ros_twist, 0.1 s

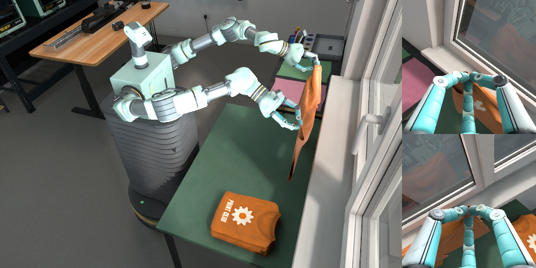R 779 -198 398, 86 -20 -46, -49 -54 -68, 2, tips 0 -10 144, 7 3 144, -8 4 144. L 775 222 398, 81 35 -47, 59 -42 69, 0, tips 0 9 144, 6 -5 144, -4 -5 143. Base. Camera 842 -1000 1094, -35 64 -68, 91 40 -9

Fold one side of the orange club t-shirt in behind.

right_twist: {linear: {x: -0.087, y: -0.004, z: -0.085}, angular: {x: -0.02, y: 0.14, z: 0.00}}
right_gripper: {position: 0.008}
right_thumb: {thumb_x: 0.000, thumb_y: 0.000, thumb_z: 0.000}
right_index: {index_x: 0.000, index_y: 0.000, index_z: 0.000}
right_middle: {middle_x: 0.000, middle_y: 0.000, middle_z: 0.000}
left_twist: {linear: {x: -0.091, y: -0.002, z: -0.086}, angular: {x: -0.02, y: 0.14, z: -0.01}}
left_gripper: {position: 0.010}
left_thumb: {thumb_x: 0.000, thumb_y: 0.000, thumb_z: 0.000}
left_index: {index_x: 0.000, index_y: 0.000, index_z: 0.000}
left_middle: {middle_x: 0.000, middle_y: 0.000, middle_z: 0.000}
cmd_vel: {linear: {x: 0.000, y: 0.000}, angular: {z: 0.00}}
